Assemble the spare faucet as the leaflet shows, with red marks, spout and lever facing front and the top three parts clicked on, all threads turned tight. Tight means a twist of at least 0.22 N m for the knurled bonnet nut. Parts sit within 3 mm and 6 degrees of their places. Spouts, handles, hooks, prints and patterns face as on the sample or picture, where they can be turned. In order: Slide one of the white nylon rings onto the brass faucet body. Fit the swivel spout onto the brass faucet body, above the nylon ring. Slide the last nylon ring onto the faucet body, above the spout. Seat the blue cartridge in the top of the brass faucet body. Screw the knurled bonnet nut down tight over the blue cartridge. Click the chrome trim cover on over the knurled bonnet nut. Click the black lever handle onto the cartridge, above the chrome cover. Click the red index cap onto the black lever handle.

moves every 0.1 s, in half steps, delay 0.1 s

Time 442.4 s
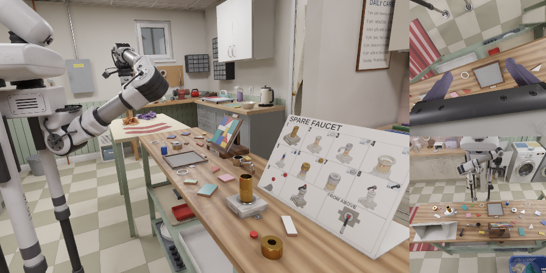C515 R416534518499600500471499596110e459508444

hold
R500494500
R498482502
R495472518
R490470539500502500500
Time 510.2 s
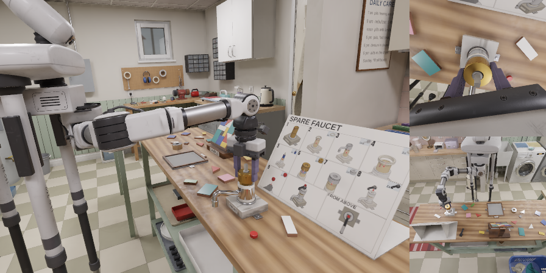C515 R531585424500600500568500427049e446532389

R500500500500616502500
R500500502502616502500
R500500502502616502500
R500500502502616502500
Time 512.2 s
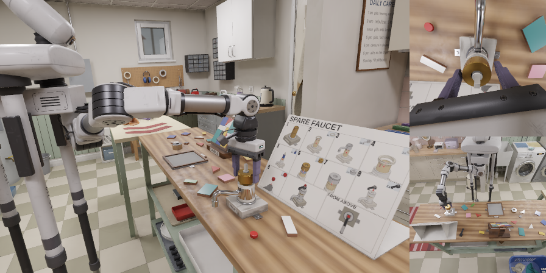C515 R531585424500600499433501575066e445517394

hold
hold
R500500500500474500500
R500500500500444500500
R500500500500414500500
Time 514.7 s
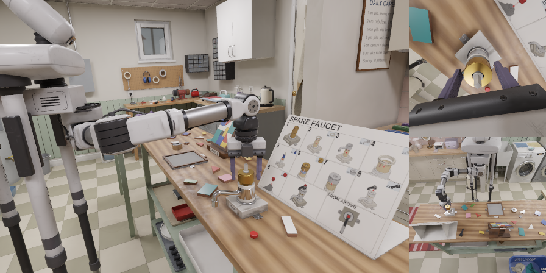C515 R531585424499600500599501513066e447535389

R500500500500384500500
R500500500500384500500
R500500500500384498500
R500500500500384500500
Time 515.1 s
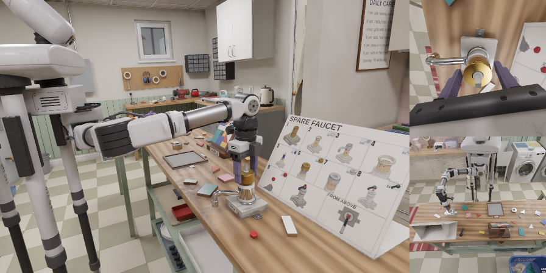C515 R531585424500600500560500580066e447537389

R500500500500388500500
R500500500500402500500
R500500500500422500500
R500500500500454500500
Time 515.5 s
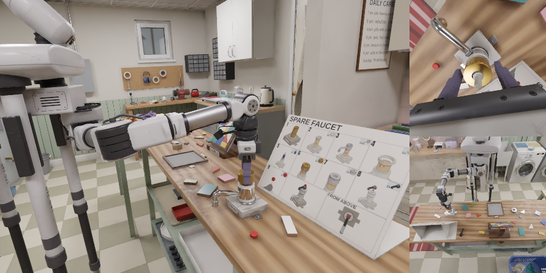C515 R531585424500600500496500600066e447538389

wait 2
R500500500500500500460
R500500500500500500460
R500500500500500500460
hold
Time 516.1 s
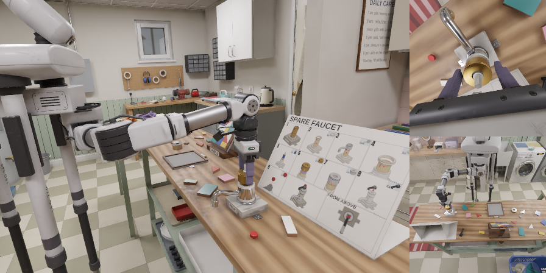C515 R531585424500600500488500599065e447538389

R500500500500500500460
R500500500500500500460
R500500500500504500490
R500500500500528500490
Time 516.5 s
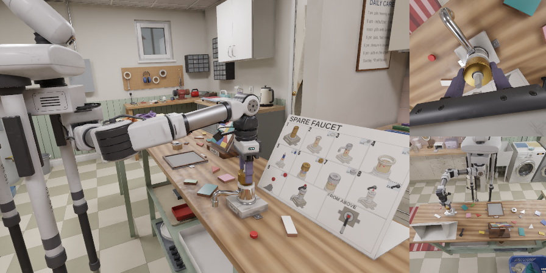C515 R531585424500600500488500599050e447538389

R500500500500554500490
R500500500500584500500
R500500500500604500500
R500500500500614500500e500498500
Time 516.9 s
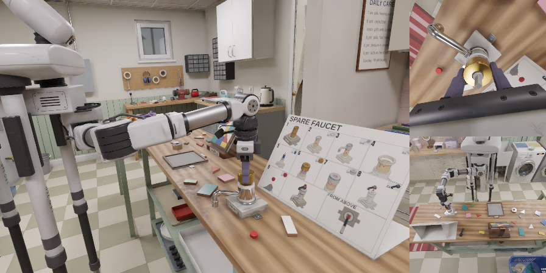C515 R531585424500600500539500592050e447537389

R500500500500616500500
R500500500500616500500
R500500500500616500500
R500500500500616502500
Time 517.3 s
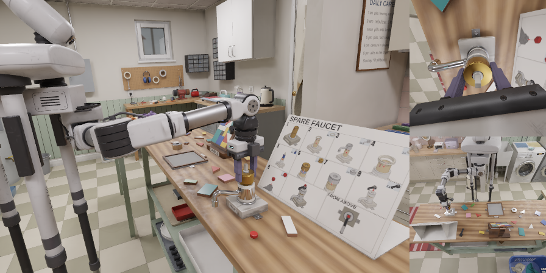C515 R531585424500600500593500536050e447536389

R500500500500616502500
R500500500500616502500
R500500500500616502500
R500500500500616502500
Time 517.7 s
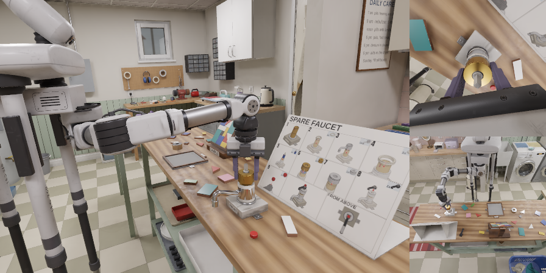C515 R531585424500600500595500468050e447534389

R500500500500614502500
R500500500500614502500
R500500502500616500500
R500500502500616500500
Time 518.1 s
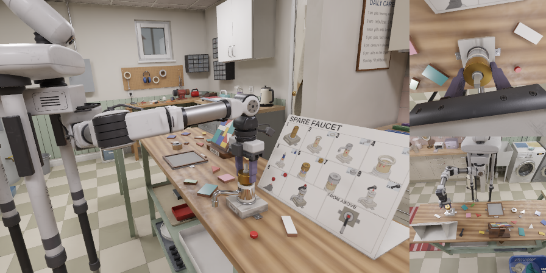C515 R531585424500600500544500410050e446531389

R500500502502616500500e498494500
R500502502502616500500
R500502502502616500500
R500502502502616500500
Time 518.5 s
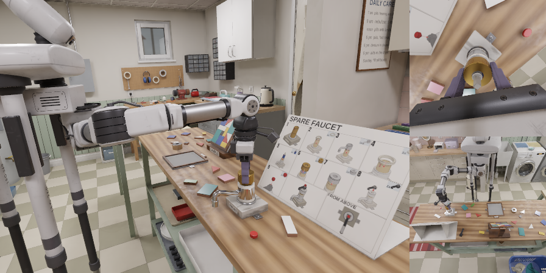C515 R531585424500600500457500410050e446528390

R500502502502616500500
R500502502500616500500
R500502502500616500500
R500502502500616500500
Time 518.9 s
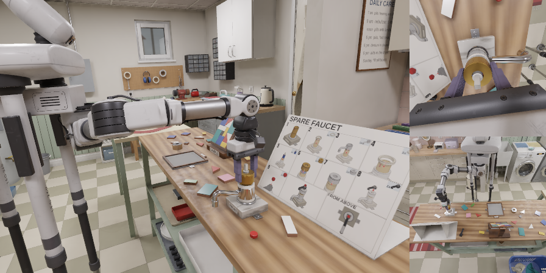C515 R531585424501600500405500468050e446524391

R500502502500616500500
R500502502500616500500
R498502502500612500500
R500502502500598500500
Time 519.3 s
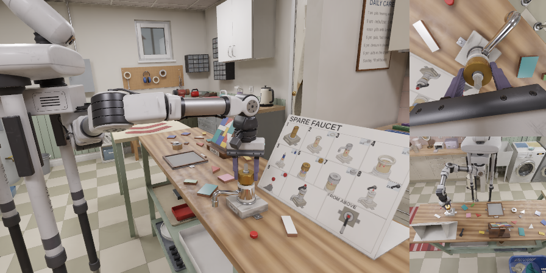C515 R531585424500600499407501536050e445521392

R500502502500578500516
R500502502500546500500
R500502502500520500500
hold
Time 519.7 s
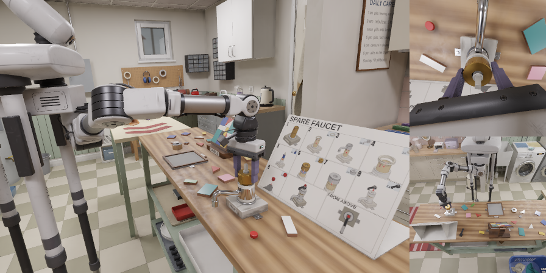C515 R531585424500600499433501574066e445518393

hold
R500500500500500500500
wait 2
R500500500500476500500e500512494
R500500500500448500500
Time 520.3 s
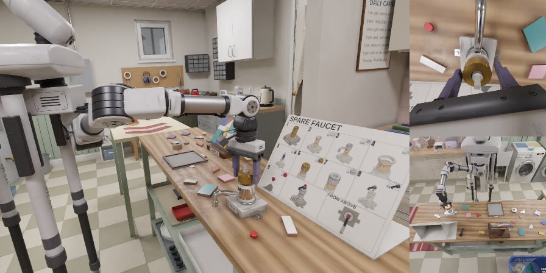C515 R531585424500600499433501574066e445518393

R500500498500420500500
R500500498500404500500
R500500500500396500500
R500500500500394500500
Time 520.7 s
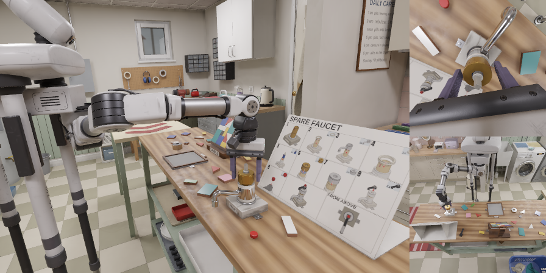C515 R531585424500600500402500518066e446522392

R500498500500394500500
R500500500500394500500
R500500500502394500500
R500500500502394500500
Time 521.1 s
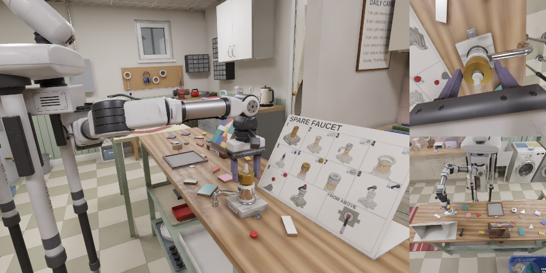C515 R531585424500600500415500447066e446526390

R500500500500394500500
R500500500500394498500
R500500500500394498500
R500500500500394500500
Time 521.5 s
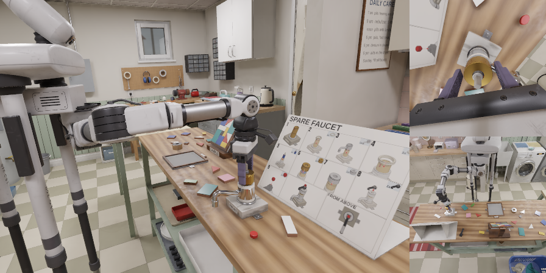C515 R531585424500600501472501404066e446529389

R500500500500394500500
R500502500500396500500
R500500500500410500500
R500498500500428500500
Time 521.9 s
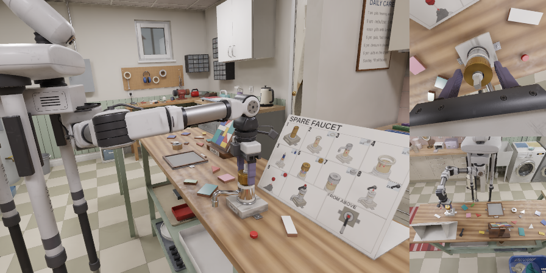C515 R531585424500600500540500408066e446531389

R500500500500458500500
hold
hold
R500500500500500500460
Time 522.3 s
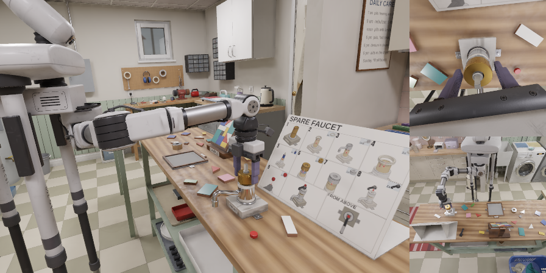C515 R531585424500600500556500417066e447532389

R500500500500500500460
R500500500500500500460
hold
R500500500500500500460
R500500500500500500490
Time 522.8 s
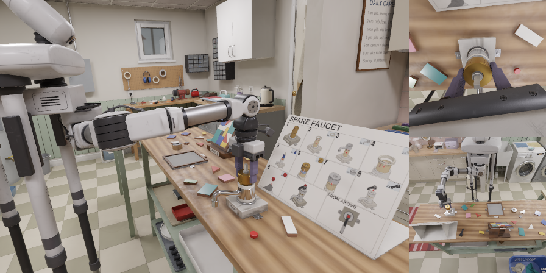C515 R531585424500600500556500417050e447532389

R500500500500504500490
R500500500500526500490
R500500502500554500500
R500500502500584500500
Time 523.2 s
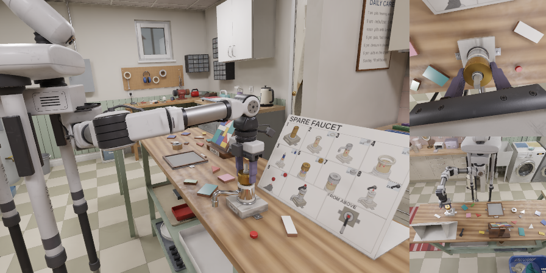C515 R531585424500600500547500412050e447532389

R500500502500604500500
R500500500500614500500
R500500500500616500500e498488502
R500500502500616500500
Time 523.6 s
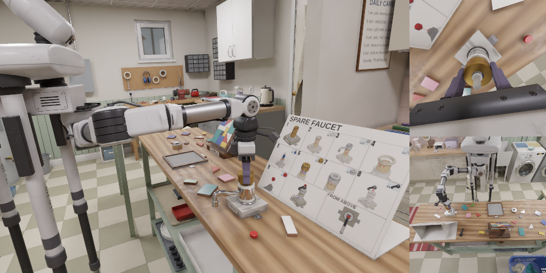C515 R531585424500600500468500405050e446529390

R500500502500616500500
R500500502500616500500
R500500502500614500500
R500500502500614500500
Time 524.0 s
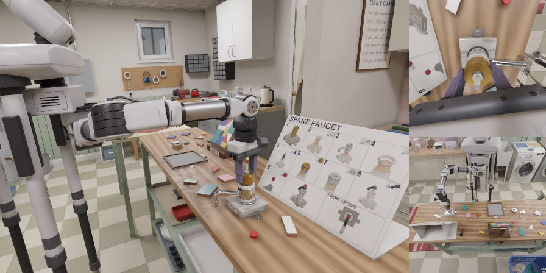C515 R531585424501600500415501448050e446526390

R500500502500612500500
R500500502500598500500
R498500502500578500500e502492504
R500500502500548502500
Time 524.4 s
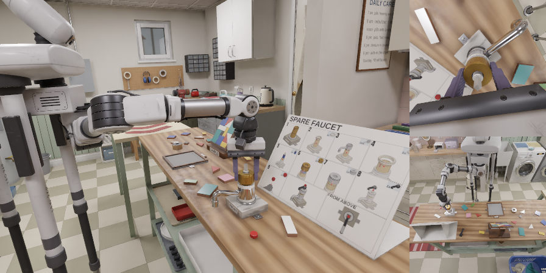C515 R531585424501600500402501520050e445522392

R500500502500526500500
R500500502500512500500
hold
hold
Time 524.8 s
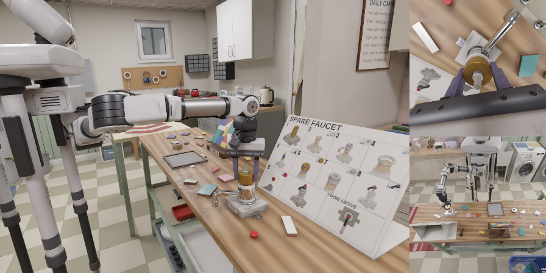C515 R531585424500600499405501530050e446522392

R498500500500504500520
hold
hold
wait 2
R500500500
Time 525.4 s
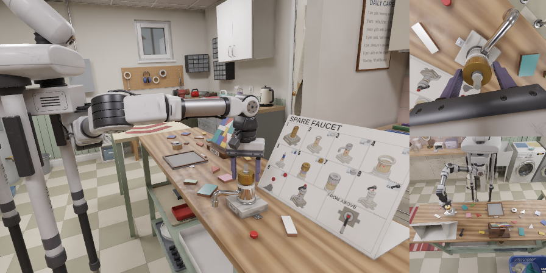C515 R531585424500600499405500531070e445522392

hold
hold
R500494500
R500482500
R500462500
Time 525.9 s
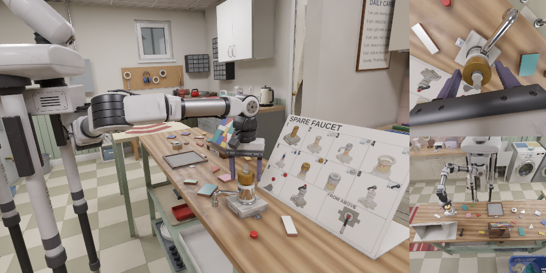C515 R531585424500600499405500531070e445522392

R498442502
R491436521500496500508e496484504
R481442547500488500500e500496502
R469458576500482500500e500494504
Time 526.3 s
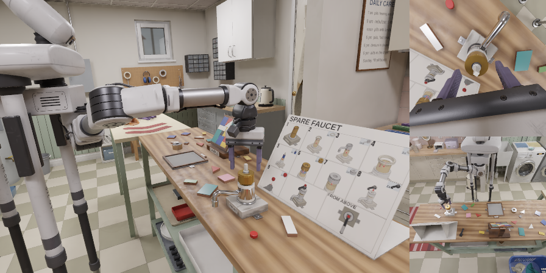C515 R530575425501600499405501531070e445518393

R460470595500478500500e503484510
R452480605500478500500e507482514
R450490609500476502500e517504511
R453496611500476502500e527520512
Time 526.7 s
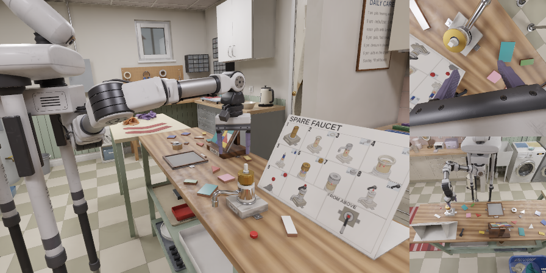C515 R521568445501600499401501516078e446516395

R455500611500476500500
R452502609500476500500
R452504609502474500500
R452506609502474500500
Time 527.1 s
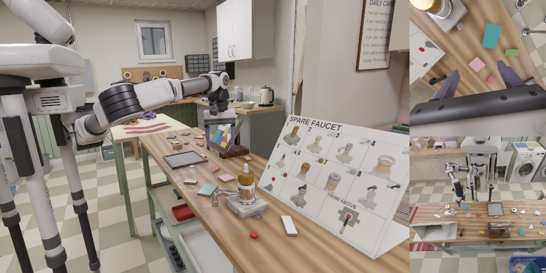C515 R511568467501600499400501498078e452517400

R453508611500476500500
R453510611500476502500e545500553
R453510611500476502500e545504555
R454512609502476500500
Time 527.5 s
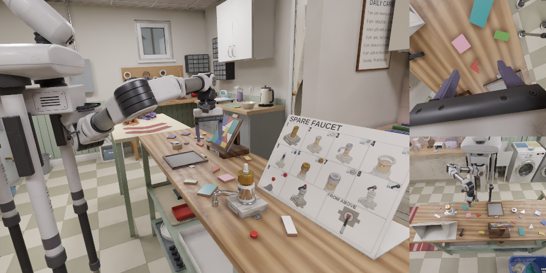C515 R503569487501600499401501483078e458516407

R454514609500476500500
R454514609500476500500
R452516609500476500500
R452516609502476500500
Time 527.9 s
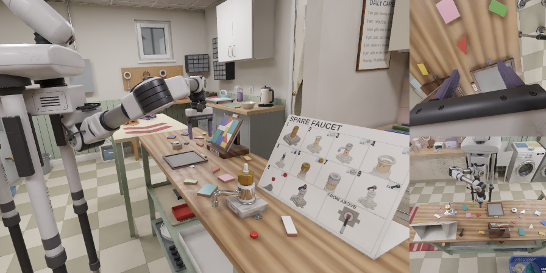C515 R493572509501600499406500467078e466515421

R454518609502476500500e537512588
R454518609502476500500e534514594
R454522609500476500500e528512598
R454522607500476500500e522512603
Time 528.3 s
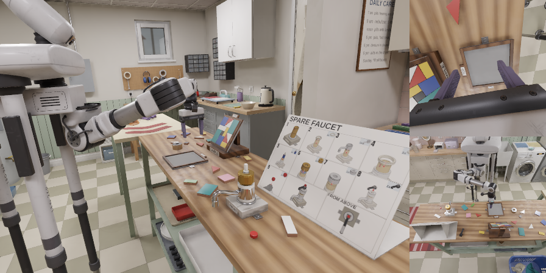C515 R482576533501600500413501450078e475517444

R454522609500476500500e516514603
R454524607502476500500e511518608
R454526607502476500500e504522606
R454530607502476500500
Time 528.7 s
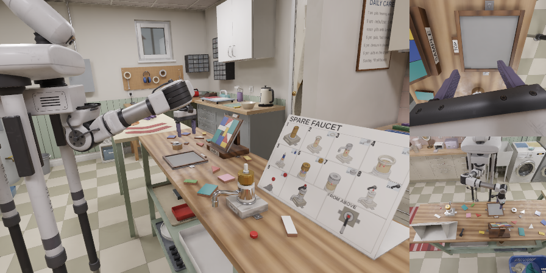C515 R472581555501600500423501436078e477521466

R454532607502476500500
R454536607502476500500
R456538605500478500500
R460544597500480500500
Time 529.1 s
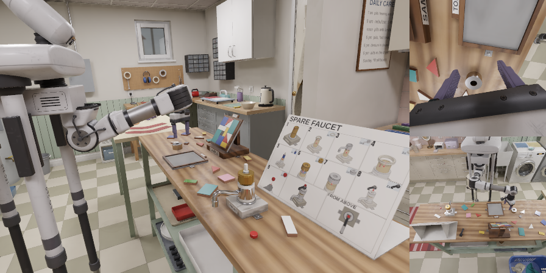C515 R464586573501600500433501426078e475524482

R465550584502482500500
R476548562502486500500
R486538535502492500500
R495524514
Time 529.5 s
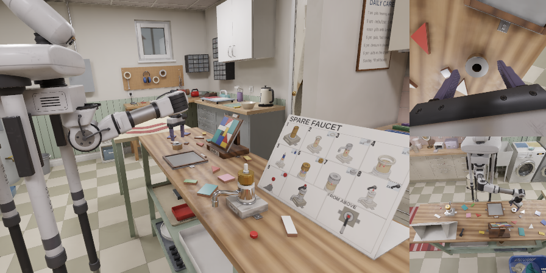C515 R456597591501600500444500417078e470532501

hold
hold
R500500500
hold
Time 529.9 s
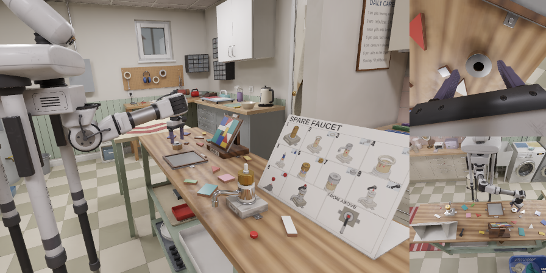C515 R455599592501600501444501417078e470533501

R500502500
R498510500
R498522500498498500500
R496534500
R496540502
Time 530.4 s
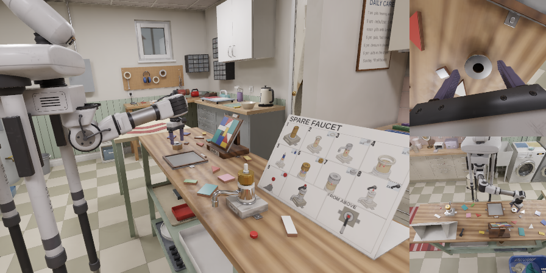C515 R455602592501600500445500417078e470534501

R496536502
R498528500
R500516500
hold
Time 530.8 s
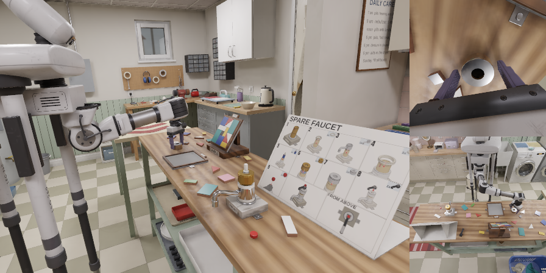C515 R455609592501600500445500417078e470538503

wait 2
R500498500500500500460
R500500500500500500460
R500500500500500500460
hold
R500500500500500500460
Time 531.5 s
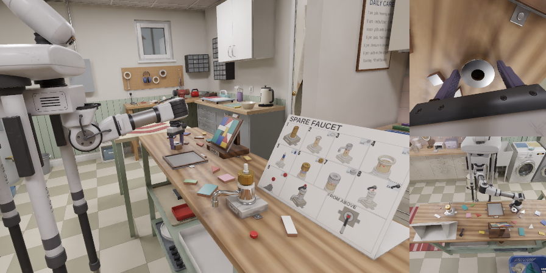C515 R455609592501600500445500417062e470538503

R500500500500500500460
R500500500500500500490
R500500500500500500490
R500492500500500500490
R500482498
R495464488
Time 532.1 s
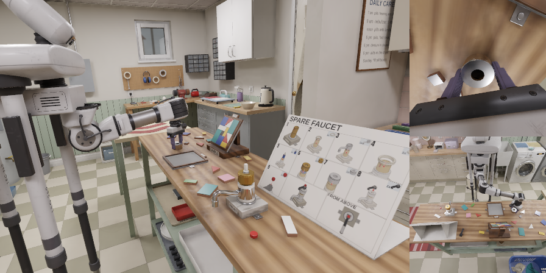C515 R455608592501600500445500417058e470537502

R486448469
R475442445
R466452430
R466468434
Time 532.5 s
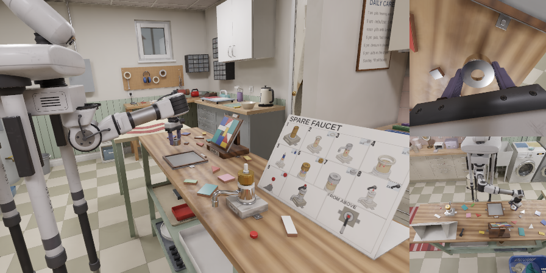C515 R451598585501600501445501417058e472530494

R475480453e512488463
R486488475
R495494490
hold
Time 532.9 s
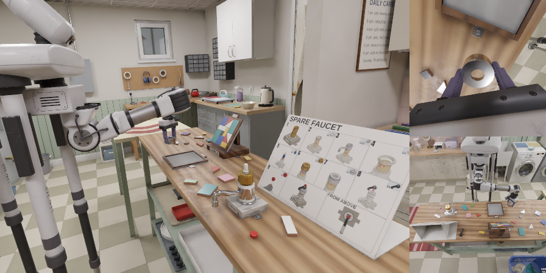C515 R447594576501600500445500417058e474528489

hold
hold
B504502497
B515507487
B530515474
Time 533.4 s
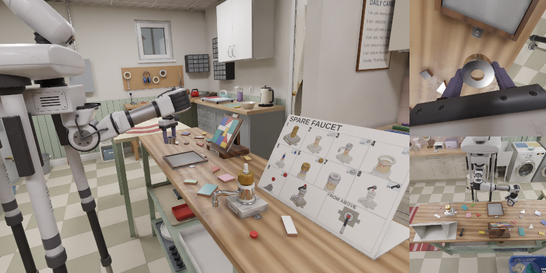C515 R448594576501600500445500417058e474528489

B541520464
B543521462
B536517468
B521511481
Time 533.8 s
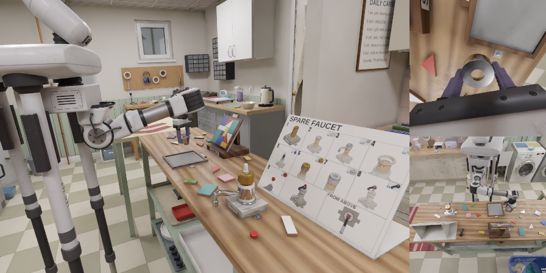C515 R471595576500600500438500422058e490528486

hold
hold
hold
hold
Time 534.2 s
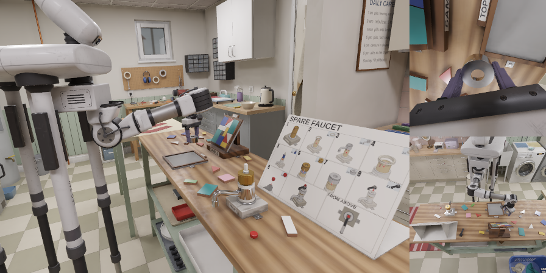C515 R479594575501600500435500424058e495528485

hold
hold
R500498500
R502488496
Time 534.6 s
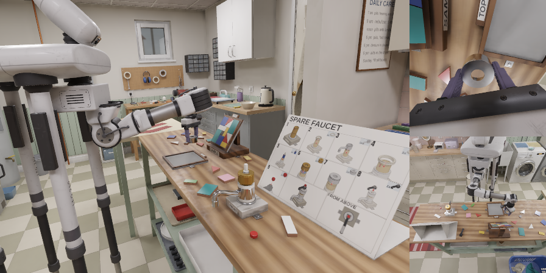C515 R479594575500600500435500424058e495528485

R503476490
R510460467
R517450445500498500500
R527448420
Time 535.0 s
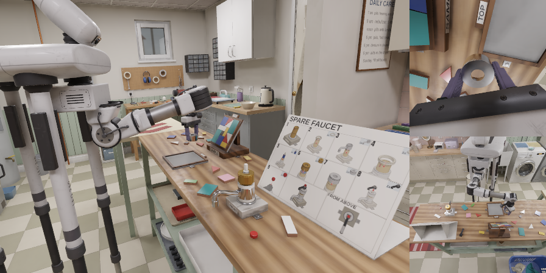C515 R480590573501600500435500424058e495525482

R530452404
R534458394498498500500
R534462392
R536466392498496500500e485494391
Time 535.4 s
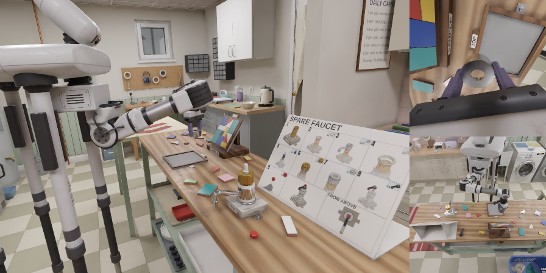C515 R486580555501600500436501423058e495520463

R536470392
R535474390
R535476390500498500500
R535478390
